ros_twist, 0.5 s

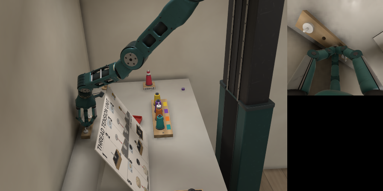R 509 -273 44, 10 4 -99, -6 100 4, 0, tips 0 -7 152, 7 4 152, -7 4 152. Base. Camera 426 949 822, -14 -87 -48, -98 19 -6

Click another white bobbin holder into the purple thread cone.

twist: {linear: {x: -0.004, y: -0.001, z: 0.043}, angular: {x: 0.00, y: 0.00, z: 0.00}}
gripper: {position: 0.005}
thumb: {thumb_x: 0.000, thumb_y: 0.000, thumb_z: 0.000}
index: {index_x: 0.000, index_y: 0.000, index_z: 0.000}
middle: {middle_x: 0.000, middle_y: 0.000, middle_z: 0.000}
cmd_vel: {linear: {x: 0.000, y: 0.000}, angular: {z: 0.000}}
